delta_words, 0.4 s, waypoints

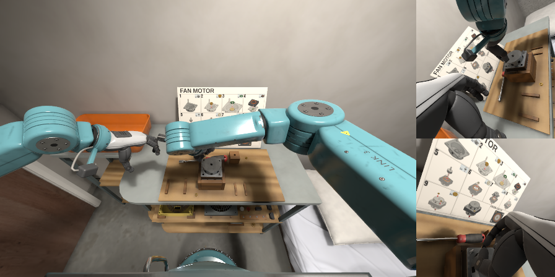R -12 437 311, 0 100 -1, 63 0 78, 1, tips 17 35 106, 18 57 108, 7 44 67. L -207 373 254, 0 100 -1, -64 0 -77, 75, tips 15 -2 124, 24 -92 126, 6 -92 125. Base. Head 0 47. Camera 574, 0 73 68, 100 0 0

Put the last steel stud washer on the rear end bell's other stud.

R left 4 down 17 away 4 cw 1 close 1t500502499i501498498m500500498 L right 0 close 1t500500500i500500500m500500500 B500500500 E501500
